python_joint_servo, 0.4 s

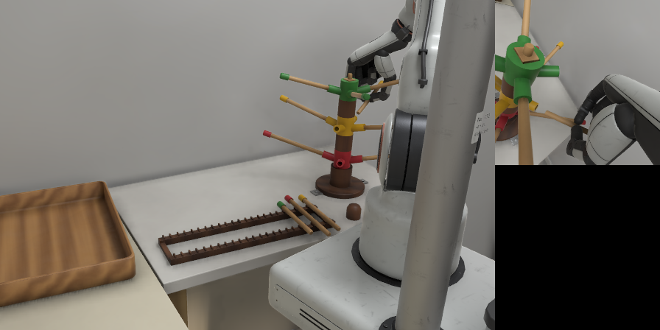R joints 55 34 80 19 66 -108, 523 -477 199, -5 -8 -100, 97 25 -6, 0, tips 25 53 155, 26 78 157, 10 64 89, -15 60 80, -31 59 73. Torso joints 539. Base. Camera -327 658 617, 70 -59 -40, -64 -77 2
arm.servo_j([0.968, 0.587, 1.404, 0.331, 1.154, -1.882])
arm.gripper.move(0.000)
arm.move_thumb(0.025, 0.053, 0.155)
arm.move_index(0.026, 0.078, 0.157)
arm.move_middle(0.010, 0.064, 0.089)
arm.move_ring(-0.015, 0.060, 0.080)
arm.move_little(-0.031, 0.059, 0.073)
torso.move(0.539)
base.move(0.000, 0.000, 0.000)

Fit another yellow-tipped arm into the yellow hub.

arm.servo_j([0.964, 0.554, 1.468, 0.367, 1.111, -1.897])
arm.move_thumb(0.026, 0.057, 0.153)
arm.move_index(0.027, 0.074, 0.155)
arm.move_middle(0.009, 0.064, 0.090)
arm.move_ring(-0.015, 0.061, 0.079)
arm.move_little(-0.030, 0.060, 0.072)
